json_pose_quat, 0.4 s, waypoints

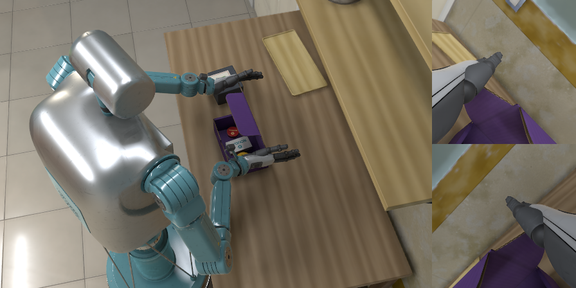R 482 -160 188, 87 48 -12, 47 -87 -13, 30, tips 56 104 74, 27 143 97, 4 154 102. L 564 22 187, 21 -97 -12, -97 -22 13, 30, tips 56 -104 74, 27 -143 97, 5 -154 102. Base. Camera -193 -714 1543, 33 41 -85, 75 -66 -3
{"right": {"position": [0.482, -0.160, 0.188], "rotation": [0.207, -0.734, -0.141, -0.631], "gripper": 0.030, "thumb": [0.056, 0.104, 0.074], "index": [0.027, 0.143, 0.097], "middle": [0.004, 0.154, 0.102]}, "left": {"position": [0.564, 0.022, 0.187], "rotation": [0.449, 0.611, -0.432, 0.488], "gripper": 0.030, "thumb": [0.056, -0.104, 0.074], "index": [0.027, -0.143, 0.097], "middle": [0.005, -0.154, 0.102]}, "base": [0.000, 0.000, 0.000]}

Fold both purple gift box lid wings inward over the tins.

{"right": {"position": [0.461, -0.136, 0.187], "rotation": [0.231, -0.718, -0.109, -0.648], "thumb": [0.055, 0.104, 0.075], "middle": [0.004, 0.154, 0.101]}, "left": {"position": [0.532, 0.021, 0.186], "rotation": [0.478, 0.607, -0.397, 0.495], "thumb": [0.055, -0.104, 0.074], "middle": [0.004, -0.153, 0.102]}}
